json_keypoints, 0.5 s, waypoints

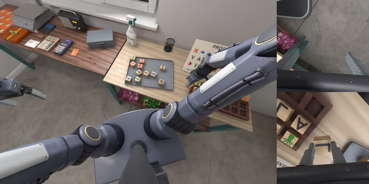R 270 -449 86, 0 0 -100, -16 99 0, 36. L 289 412 294, 0 0 -100, 0 100 0, 110. Base. Head -14 66. Camera 29 -15 709, 40 -10 -91, -25 -97 0
{"right": {"points": [269.6, -449.6, 206.0, 274.2, -476.9, 85.9, 265.2, -421.6, 86.1]}, "left": {"points": [289.0, 412.0, 414.4, 288.8, 476.7, 294.2, 288.9, 346.7, 294.6]}, "base": [0.0, 0.0, 0.000], "head": [-0.251, 1.150]}

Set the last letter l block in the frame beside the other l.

{"right": {"points": [189.0, -569.0, 203.9, 206.3, -587.0, 83.9, 171.5, -551.1, 83.9]}, "left": {"points": [288.8, 411.6, 414.6, 288.7, 476.4, 294.5, 288.7, 346.4, 294.7]}}
